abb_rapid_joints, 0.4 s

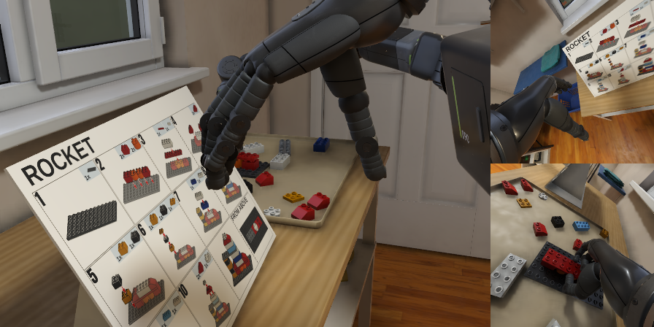R joints -62 123 56 69 147 -67 -75, 554 -350 28, -13 7 -99, 32 95 2, 16, tips 18 25 107, 17 68 108, 6 45 63, -10 43 56, -22 42 50. L joints 122 90 -64 115 93 -97 26, 399 422 279, 0 0 -100, -100 0 0, 96, tips 15 12 123, 21 -106 124, 4 -106 125, -13 -107 122, -28 -104 102. Torso joints 139. Base. Camera 400 788 406, 10 -94 -32, -99 -10 -3
T_ROB_R: MoveAbsJ [-62.1,123.4,56.5,69.1,146.9,-66.8,-75.3], vmax, fine, tool0;
T_ROB_R: g_MoveTo 15.9;
T_ROB_R: Set_thumb [17.7,25.2,106.8];
T_ROB_R: Set_index [17.2,67.6,108.4];
T_ROB_R: Set_middle [6.2,44.6,62.9];
T_ROB_R: Set_ring [-10.3,43.2,55.8];
T_ROB_R: Set_little [-22.1,42.1,50.4];
T_ROB_L: MoveAbsJ [122.5,89.5,-64.3,115.4,93.1,-97.0,26.0], vmax, fine, tool0;
T_ROB_L: g_MoveTo 96.0;
T_ROB_L: Set_thumb [15.1,12.0,123.1];
T_ROB_L: Set_index [21.1,-105.7,124.2];
T_ROB_L: Set_middle [4.0,-106.2,125.3];
T_ROB_L: Set_ring [-12.5,-106.9,121.6];
T_ROB_L: Set_little [-28.1,-104.4,102.2];
Set_torso [138.5];
Set_base [0.0,0.0,0.0];

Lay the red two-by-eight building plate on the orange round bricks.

T_ROB_R: MoveAbsJ [-60.9,123.1,56.4,69.4,146.6,-67.6,-74.5], vmax, fine, tool0;
T_ROB_R: g_MoveTo 22.3;
T_ROB_R: Set_thumb [17.2,19.5,106.7];
T_ROB_R: Set_index [17.0,72.5,107.1];
T_ROB_R: Set_middle [6.2,44.6,63.9];
T_ROB_R: Set_ring [-10.6,42.7,55.6];
T_ROB_R: Set_little [-21.6,42.1,50.3];
